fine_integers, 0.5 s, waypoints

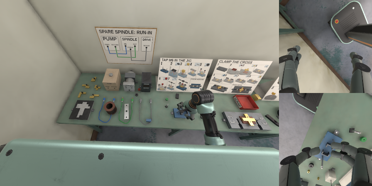R 365 -301 974, 2 0 -100, 86 51 2, 24, tips 0 -21 129, 12 20 130, -12 20 131. L 108 330 832, 0 0 -100, -64 -77 0, 126, tips 0 75 145, 12 -74 147, -12 -74 147. Base. Camera 120 3 1609, 54 2 -84, 3 -100 0
36544,-30076,97394,15430,27156,214,2403,0,-2119,12931,1152,2016,13032,-1151,1973,13056,10789,33040,83215,29515,-10735,0,12610,0,7511,14546,1152,-7407,14654,-1152,-7407,14654,0,0,0

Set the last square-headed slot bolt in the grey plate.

46704,-22388,92753,15520,27277,-18,2298,0,-2079,12880,1151,1925,13032,-1151,1964,13072,10846,33057,83201,29514,-10735,-2,12610,0,7516,14543,1152,-7410,14652,-1152,-7410,14652,-7,-12,-1
